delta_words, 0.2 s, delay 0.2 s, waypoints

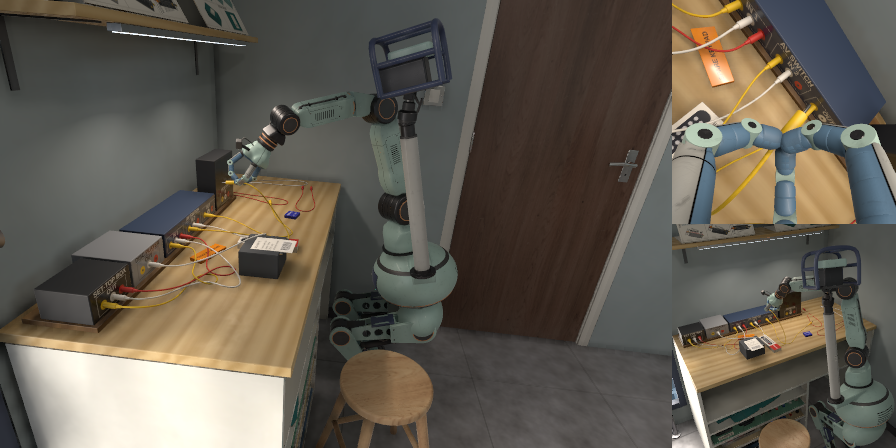R -291 387 1203, -59 79 -14, -32 -7 94, 1, tips 0 -10 133, 5 2 130, -8 6 133. Base. Camera 569, 3 39 92, 100 -7 0

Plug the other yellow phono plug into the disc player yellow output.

R left 20 up 10 near 99 tipnear 6 cw 2 tipleft 1 close 1t500514490i487494489m517488483 B499500500
